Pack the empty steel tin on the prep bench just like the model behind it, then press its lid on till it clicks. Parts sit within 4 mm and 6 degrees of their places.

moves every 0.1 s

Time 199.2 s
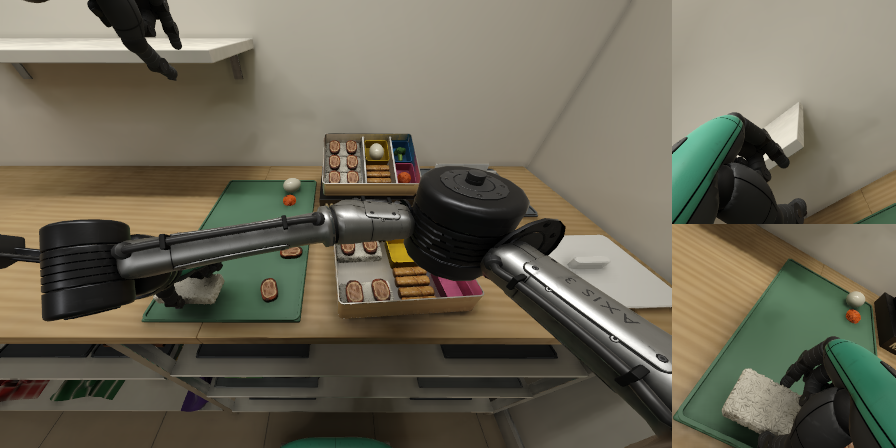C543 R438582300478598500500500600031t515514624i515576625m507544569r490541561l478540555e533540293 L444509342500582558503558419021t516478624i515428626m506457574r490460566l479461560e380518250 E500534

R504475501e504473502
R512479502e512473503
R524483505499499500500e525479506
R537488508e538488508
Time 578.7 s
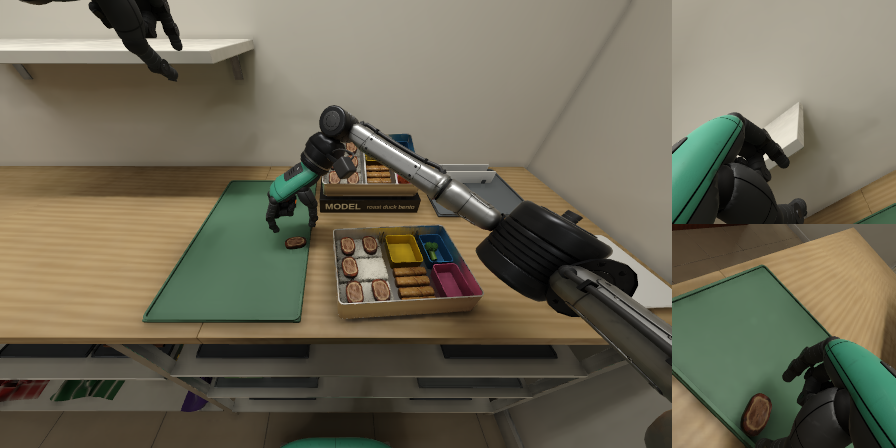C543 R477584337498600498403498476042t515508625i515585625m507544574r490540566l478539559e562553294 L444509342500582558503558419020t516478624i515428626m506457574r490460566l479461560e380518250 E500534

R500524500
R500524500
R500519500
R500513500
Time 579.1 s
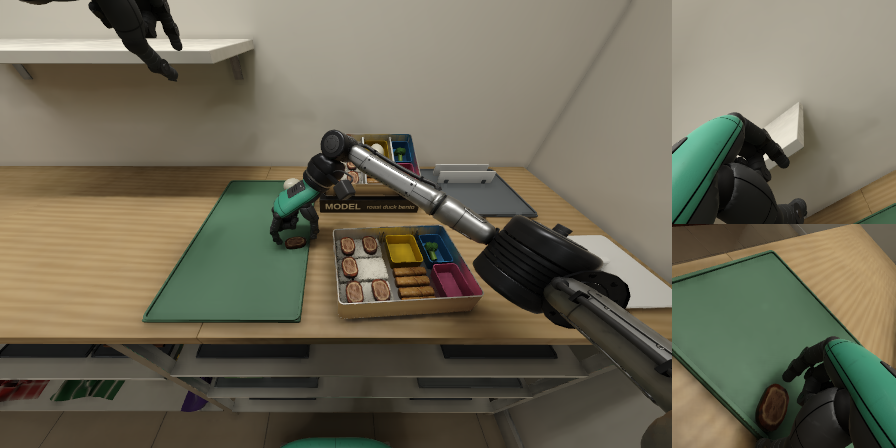C543 R477593337498600498403498476042t515508625i515585625m507544574r490540566l478539559e562558293 L444509342500582558503558419020t516478624i515428626m506457574r490460566l479461560e380518250 E500534

R500506500
hold
hold
Rt500505500i500495500
hold
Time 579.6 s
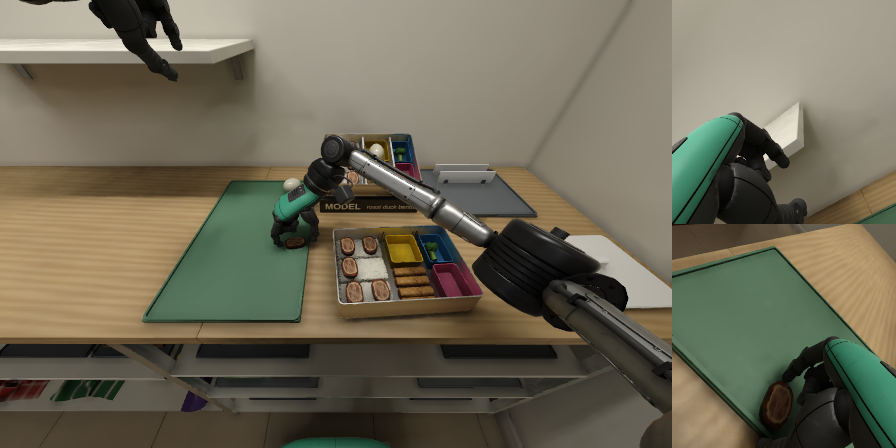C543 R477595338498600499403498476041t515509625i515585625m507544574r490540566l478539559e562559293 L444509342500582558503558419020t516478624i515428626m506457574r490460566l479461560e380518250 E500534

Ri500495500
Rt500503500i500495500
Rt500503500i500495500
Rt500498500i500495500
Ri500495500
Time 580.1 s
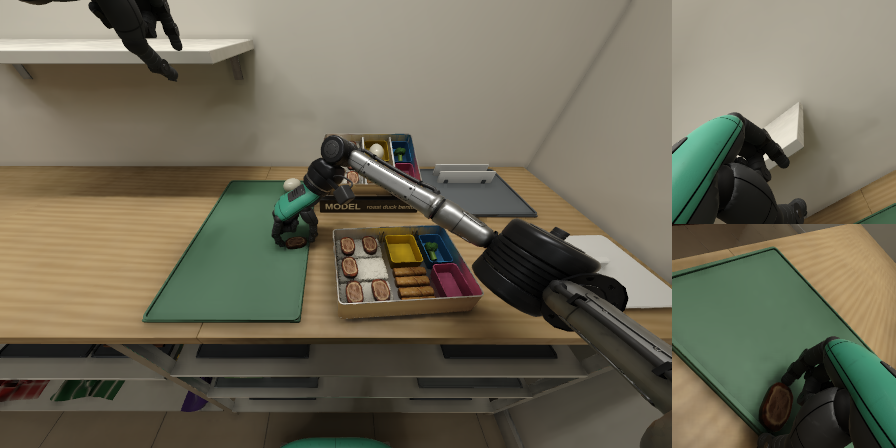C543 R477595338498600499403498476035t515512625i515579625m507544574r490540566l478539559e562559293 L444509342500582558503558419020t516478624i515428626m506457574r490460566l479461560e380518250 E500534

Ri500495500
Rt500501500i500499500
Rt500502500i500498500m500500499r500500499l501500499
Rt500503500m500500498r500500498
hold
Rl500500499
Ri501497500
hold
Rm500500499
Rr500501499
R501498500
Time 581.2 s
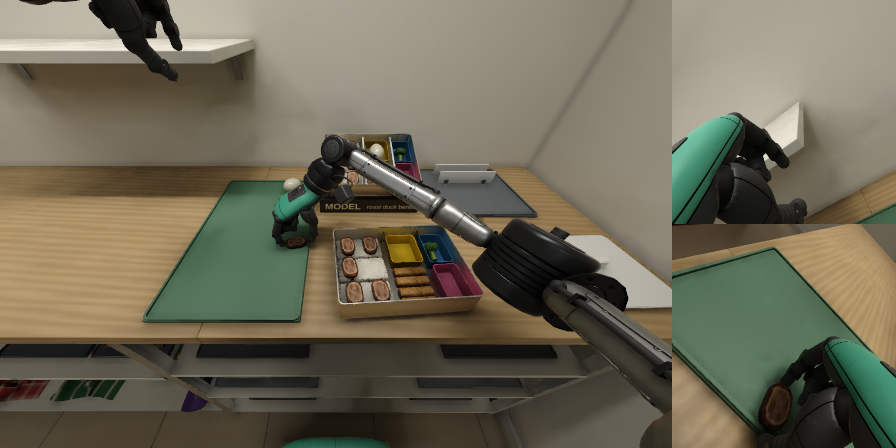C543 R477595338498600499403498476034t515512625i515579626m507544571r490541564l479539558e562559293 L444509342500582558503558419020t516478624i515428626m506457574r490460566l479461560e380518250 E500534

R501492500
R500483500
R500475500501500499500e501485504
R500472499t500502500i500497500
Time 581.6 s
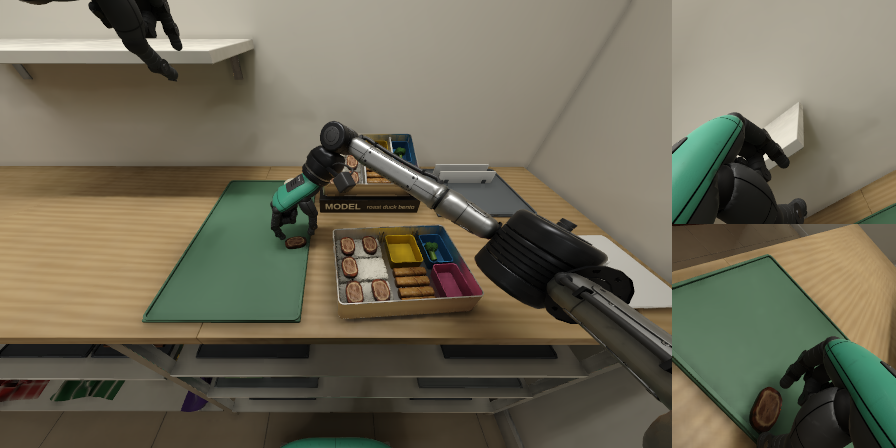C543 R477588338499600499403499476032t515513625i516576626m507544571r490541563l479539558e562556294 L444509342500582558503558419020t516478624i515428626m506457574r490460566l479461560e380518250 E500534

R500481499
Rt500501500m499500503r500499503l500500502
Rt500505500i500495500
hold
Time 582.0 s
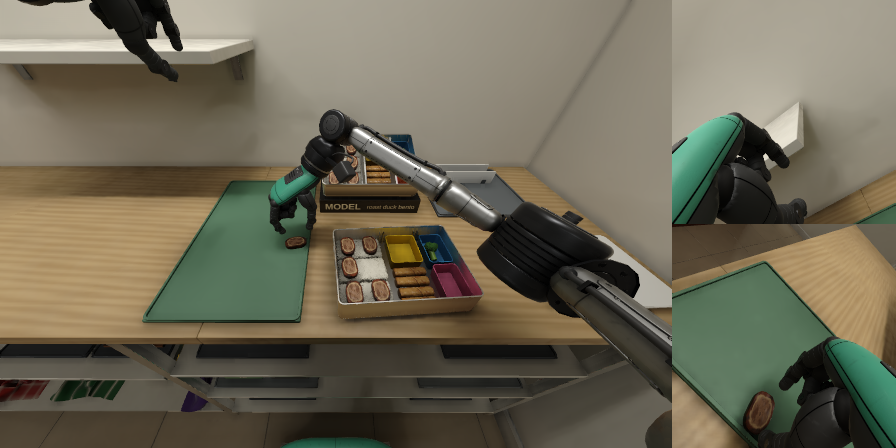C543 R477585338499600499403499476027t515517625i516573626m506544574r490540566l478539559e562553294 L444509342500582558503558419020t516478624i515428626m506457574r490460566l479461560e380518250 E500534

Rt500505500i500495500m500500501
Rt499505500i499495500
Rt499505500i499495500
Rt500505500i500494500
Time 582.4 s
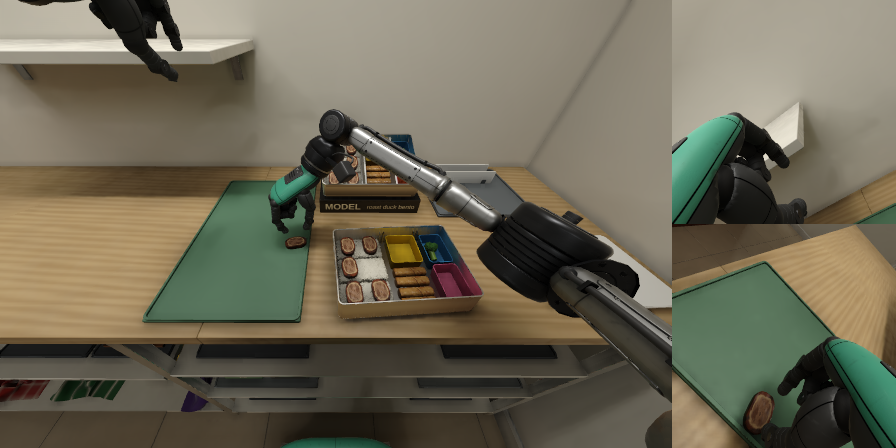C542 R477585338499600499403499476018t515522625i515567626m506544574r490540566l478539560e562553294 L444509342500582558503558419020t516478624i515428626m506457574r490460566l479461560e380518250 E500534

R500498500t500506500i500494500
R500494500t500506500i500494500
R500490500t500506500i500494500
R500487499t500506500i501493500
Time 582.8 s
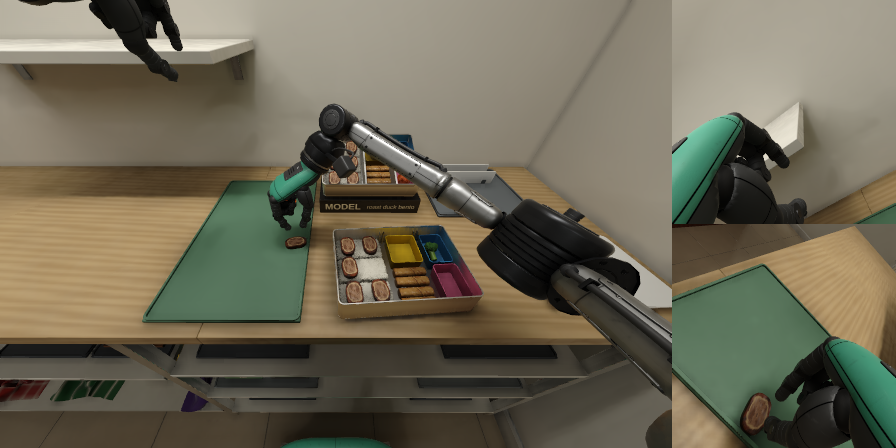C542 R477582338499600499403499476007t515529625i515560626m506544574r490540566l478539560e562552295 L444509342500582558503558419020t516478624i515428626m506457574r490460566l479461560e380518250 E500534

R499488500t500496500i500508500
R497493500t500489499i499516499
R497499501499501500500t500483499i499521499
Rt500482500i499520500
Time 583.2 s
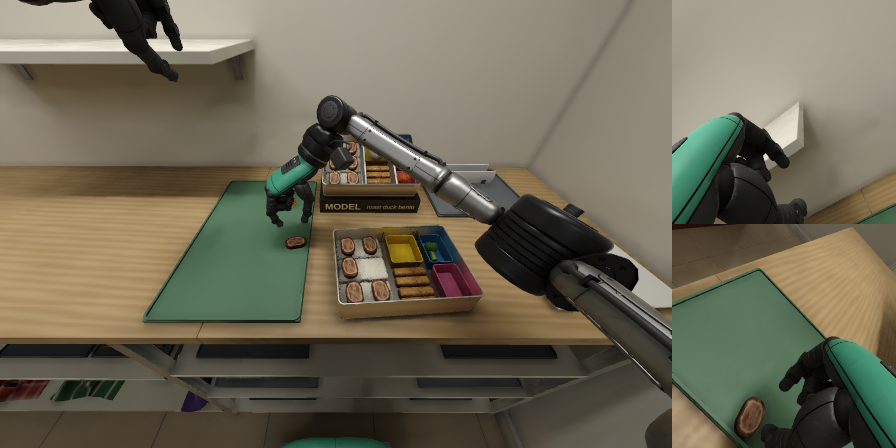C542 R476580338499600499403499476027t515518624i515576625m506544574r490540566l478539560e561551295 L444509342500582558503558419020t516478624i515428626m506457574r490460566l479461560e380518250 E500534

hold
Rt500493500
R500499499
hold
hold
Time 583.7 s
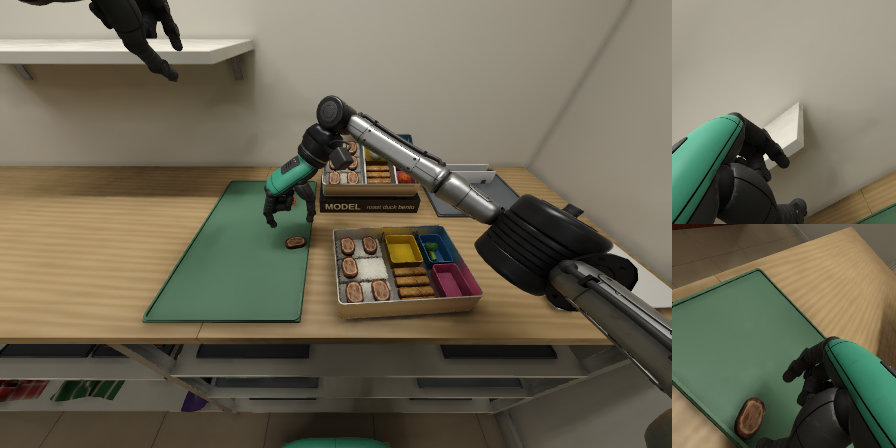C542 R476580338499600499403499476041t515508624i515585626m506544574r490540566l478539560e561551295 L444509342500582558503558419020t516478624i515428626m506457574r490460566l479461560e380518250 E500534

hold
R500500500
hold
R500501500
R502506500
R504513500500501501500
R504520500
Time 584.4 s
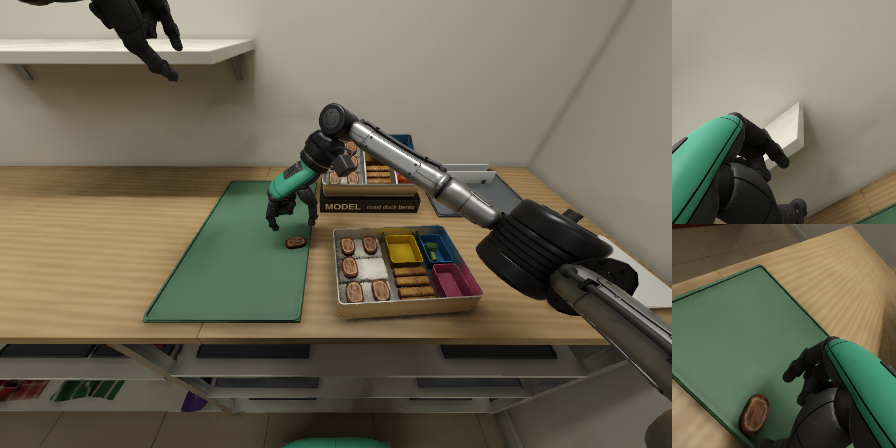C542 R477583338498600499403498477041t515508624i515585626m506544574r490540566l478539560e562552295 L444509342500582558503558419020t516478624i515428626m506457574r490460566l479461560e380518250 E500534

R502523500
R500524499
R500523500
R500518500
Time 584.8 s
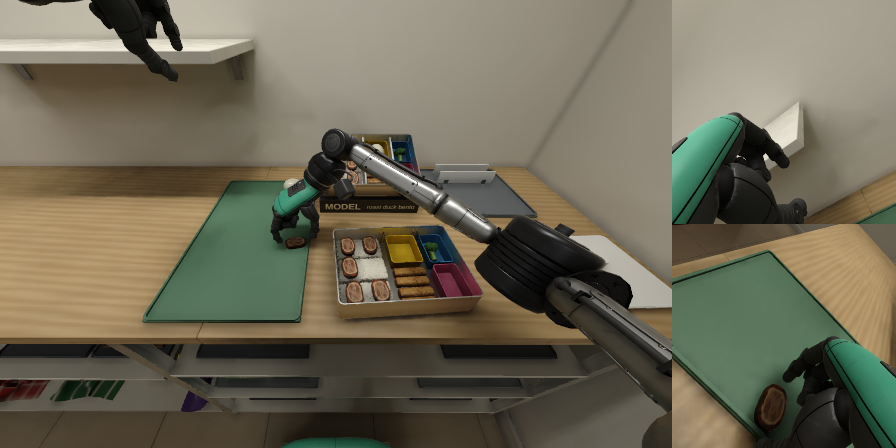C542 R477593338498600498403498477041t515508624i515585626m506544574r490540566l478539560e563557293 L444509342500582558503558419020t516478624i515428626m506457574r490460566l479461560e380518250 E500534

R500512500
hold
R500502499
hold
Ri501500499
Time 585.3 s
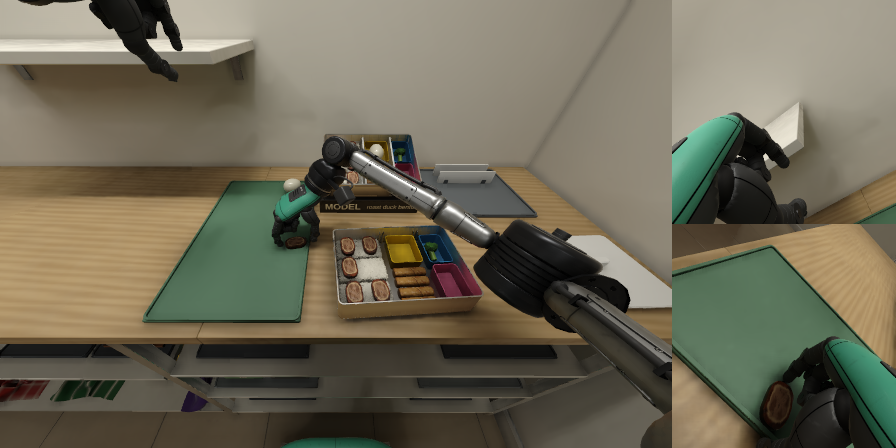C542 R477595338498600499403498478041t515508624i514585626m506544574r490540566l478539560e563559293 L444509342500582558503558419020t516478624i515428626m506457574r490460566l479461560e380518250 E500534

hold
R500500500
Rt500504500i501496500
Rt500505500i500494501
Rt500505500i500494501
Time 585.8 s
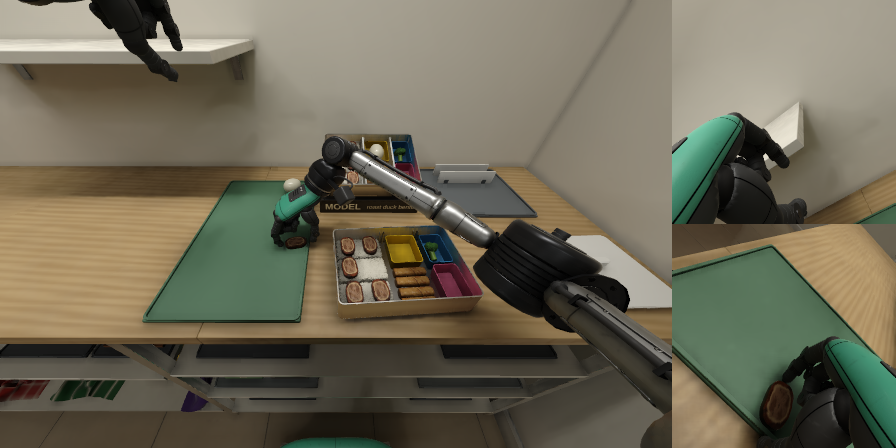C542 R477595338498600499403498477038t515511624i515584625m506544574r490540566l478539560e562559293 L444509342500582558503558419020t516478624i515428626m506457574r490460566l479461560e380518250 E500534

Rt500504500i500494500
Rt500503500
Rt500503500i500495500
Rt500498500i500495500
Rt500501500i500498500r500500499
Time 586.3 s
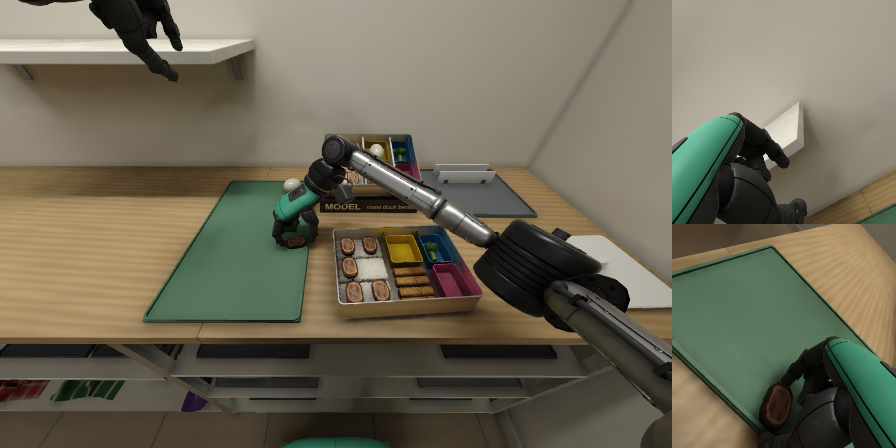C542 R477595338498600499403498477034t515513624i515579625m506544574r490540566l478539560e562559293 L444509342500582558503558419020t516478624i515428626m506457574r490460566l479461560e380518250 E500534

R500500500m500500498l501500499
Rt500503500i500498500r500501498l501500498
Rm500500498
Rt500502500
Ri500497500m500500499r500500499
R500499500
R500494500
R500487500
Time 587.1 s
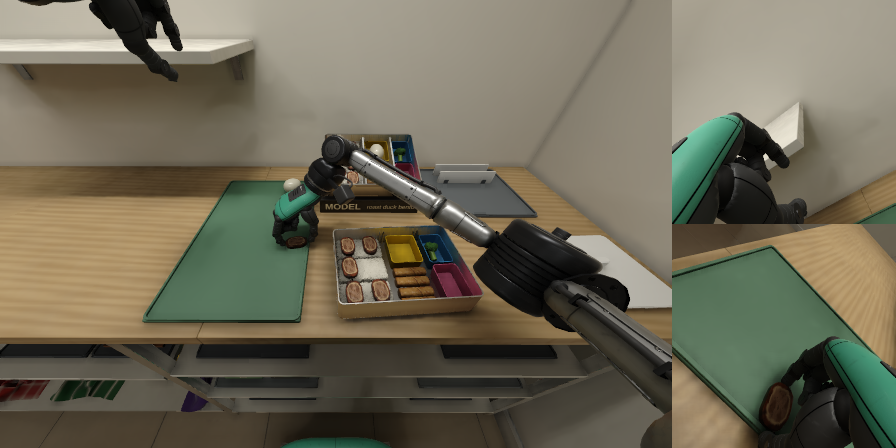C542 R477594338498600499403498477032t515515624i515579626m506544572r490541564l479539558e562558293 L444509342500582558503558419020t516478624i515428626m506457574r490460566l479461560e380518250 E500534

R500478500t500502500i501497500e501487504
R500474500500500499500t500502500i501497500
R500482500t500502500
R500494499t500501500i500499500m500500503r500500502l500500502
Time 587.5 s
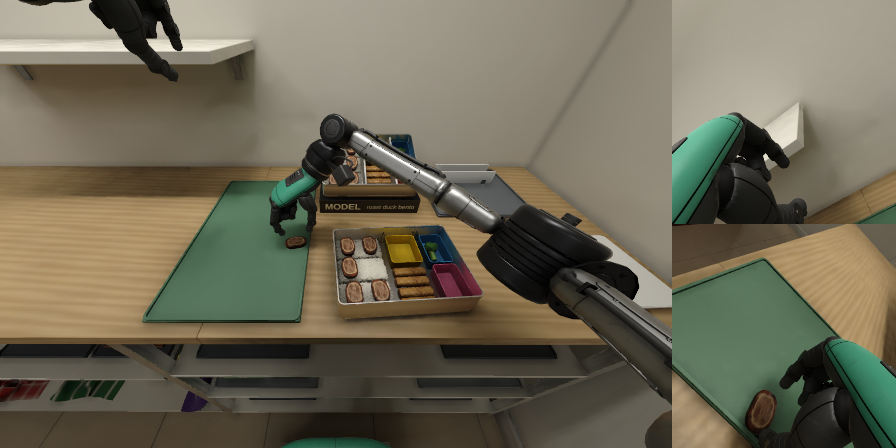C542 R477586338499600499403499477028t515517624i516576626m506544571r490541564l479539558e562554294 L444509342500581558503558419020t516478624i515428626m506457574r490460566l479461560e380518250 E500534

Rt500504500i500495500
Rt500505500r500500502
Ri500495500
Rt500504500i500495500
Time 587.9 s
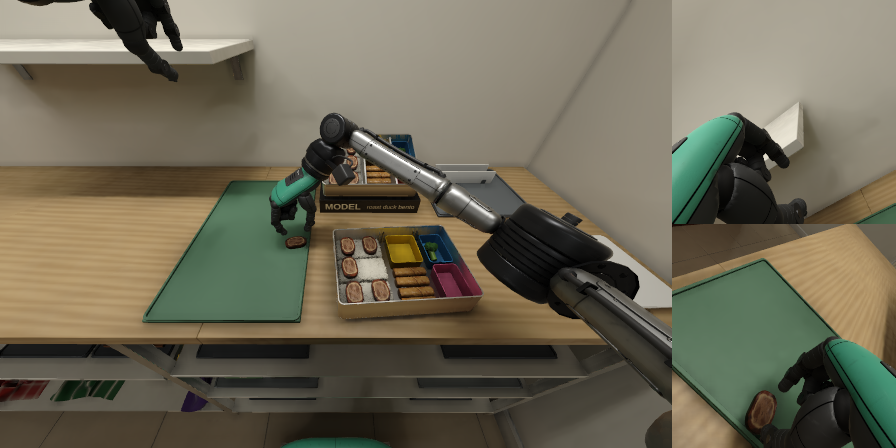C543 R477586338499600499403499477021t515521624i516571626m506544574r490540566l479539559e562554294 L444509342500582558503558419020t516478624i515428626m506457574r490460566l479461560e380518249 E500534

Rt500504500i500495500
Rt500504500i500495500
R500499500t500504500i500494500
R500495500t500505500i500494500
